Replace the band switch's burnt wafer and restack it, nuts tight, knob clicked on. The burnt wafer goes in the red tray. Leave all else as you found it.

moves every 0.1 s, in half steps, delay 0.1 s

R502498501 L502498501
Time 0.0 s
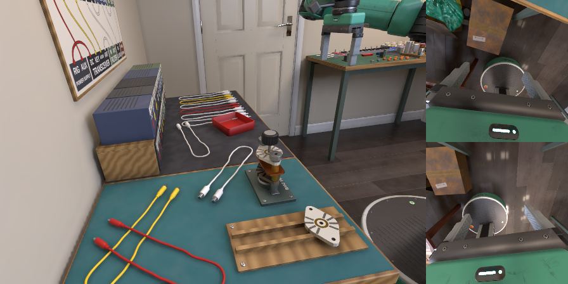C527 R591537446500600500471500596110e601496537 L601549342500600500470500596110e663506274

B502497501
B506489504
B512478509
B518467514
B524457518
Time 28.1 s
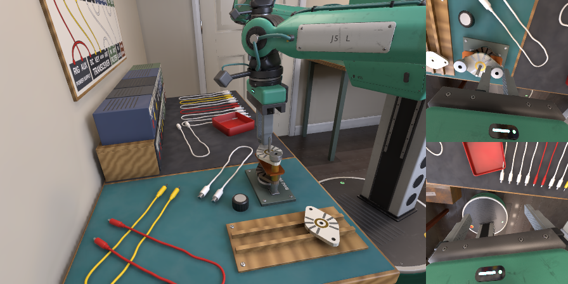C527 R537537468500600500456500590110e532496560 L525564374501600500473501596024e606511329

L503498499497384501500
L503498499497384501500e499492502
L503498499497382501500
L503498499498382499500
L503498499498384499500e496494505
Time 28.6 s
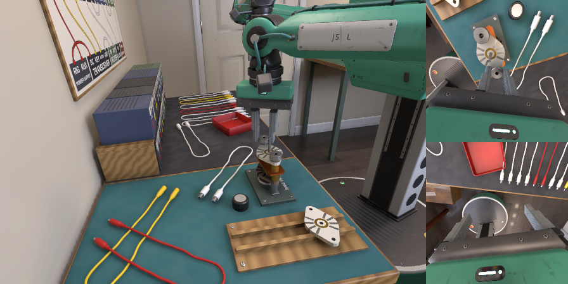C527 R537537468500600500456500590110e532496560 L525564374501600499403501525024e606510329

L503498499498384499500
L503498499498384499500
L503498499497390501500
L503498499497428501500
hold
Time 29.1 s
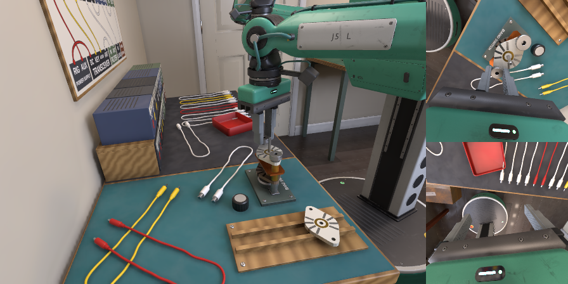C527 R537537468500600500456500590110e532496560 L525564374501600499426500433024e606509329

L503498499500496500500
hold
L503498499500508500510e499494502
L503498499500546500500e497498503
L503498499500588500500
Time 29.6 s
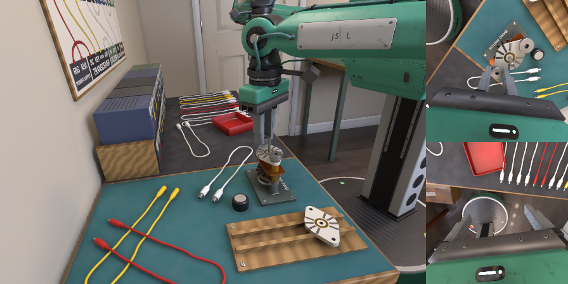C527 R537537468500600500456500590110e532496560 L525564374501600499426500433033e606509329

L502498501500612500500e497506503
L502500501503616499500
L502498501503616499500
L503498499500616500500e500504500
L504498500500616500500
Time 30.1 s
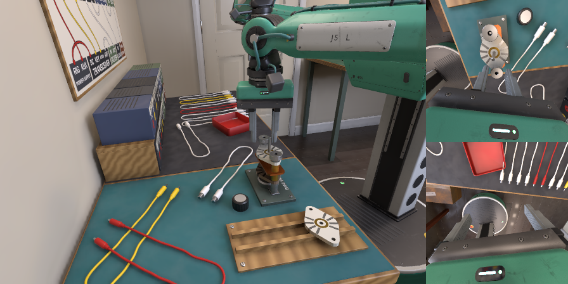C527 R537537468500600500456500590110e532496560 L525564374501600499403501525033e606510329

L503498499501616498500
L503500499501616498500e497506503
L500498500502616501500
L502496501502616501500e497500503
L503498499501616498500
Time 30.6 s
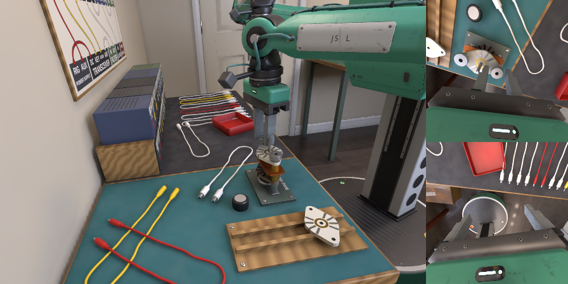C527 R537537468500600500456500590110e532496560 L525564374501600499473501596033e606511329

L503498499501616498500
L502498501502618501500e500504500
L502498501502618501500
L503498499500616500500
L503500499500614500500e497500503
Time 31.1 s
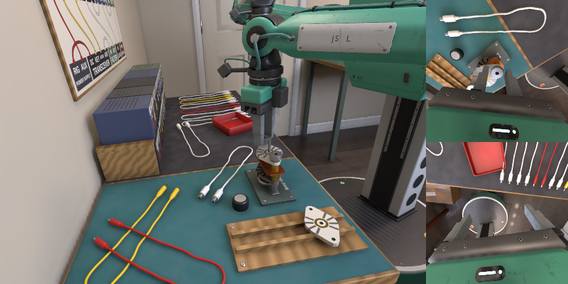C527 R537537468500600500456500590110e532496560 L525564374501600499570500572033e606511329

L502498501500616500500
L502496501501618498500
L504498502501616498500
L503500499503618499500e500504500
L503498499502618501500
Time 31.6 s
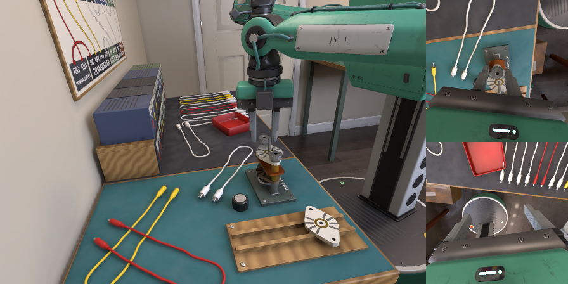C527 R537537468500600500456500590110e532496560 L525564374501600499597498476033e606512330

L503498499502616501500
L504500500500614500500e497502503
L503498499500616500500
L502496501500616500500
L502498501503616499500e497504503
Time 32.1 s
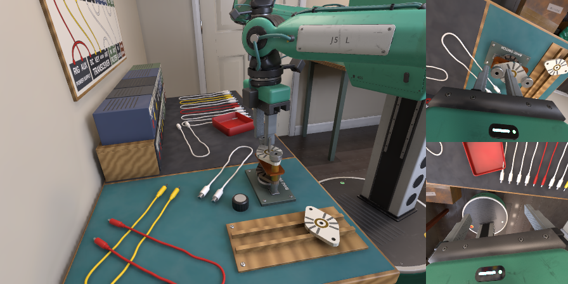C527 R537537468500600500456500590110e532496560 L525564374501600499528499404033e606512329

L503500499503602499481
L503498499500524500500
L503498499499438502500e497498503
L503498499499392502500
L503498499497384501500
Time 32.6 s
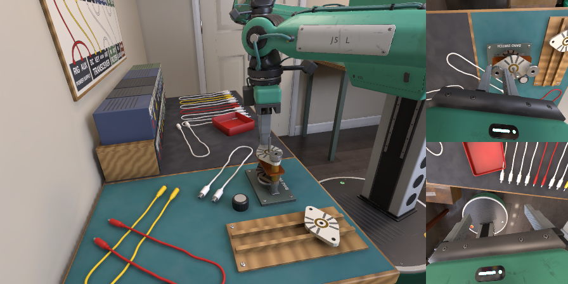C527 R537537468500600500456500590110e532496560 L525564374501600499508499400024e606512329

L503498499498384499500e499498502
L503498499497384501500
L503498499497384501500
L503498499498384499500e493498506
L503498499498384499500
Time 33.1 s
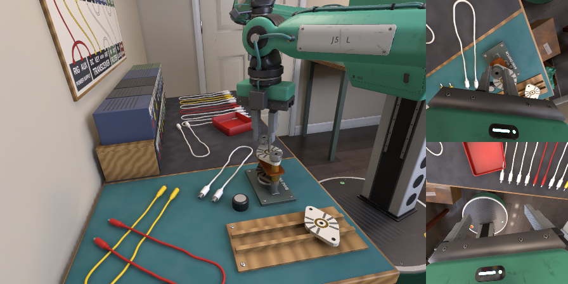C527 R537537468500600500456500590110e532496560 L525564374501600499590499456024e606512329

L503498499498384499500
L503498499498386499500e499498502
L503498499497382501500
L503498499497384501500
L503498499498384499500e496494505
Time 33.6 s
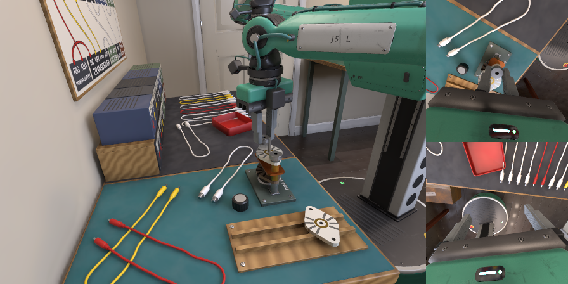C527 R537537468500600500456500590110e532496560 L525564374501600499583500555024e606511329

L503498499499382502500
L503498499497384501500
L503498499497384501500
L503498499497384501500e497498503
L503498499497384501500
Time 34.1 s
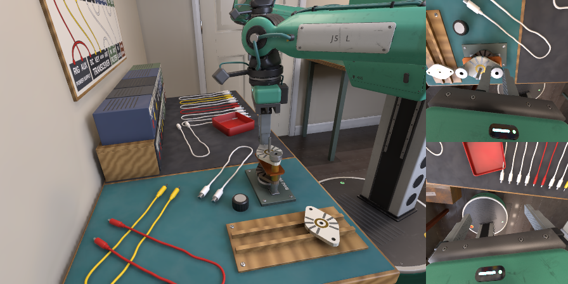C527 R537537468500600500456500590110e532496560 L525564374501600499494501600024e606511329

L503498499497384501500e499492502
L503498499497384501500
L503498499497384501500
L503498499498382499500e496494505
L503498499498382499500
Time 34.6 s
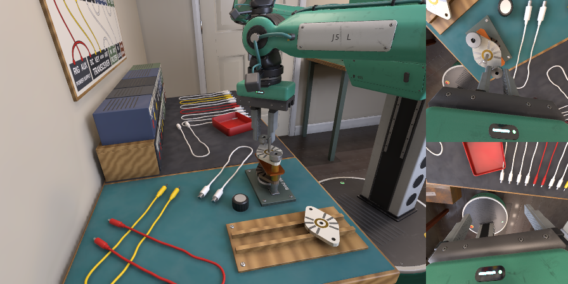C527 R537537468500600500456500590110e532496560 L525564374501600499411501545024e606510329

L503498499497384501500
L503498499497384501500
L503498499498382499500e496492505
L503498499500390500500
L503498499499430502500
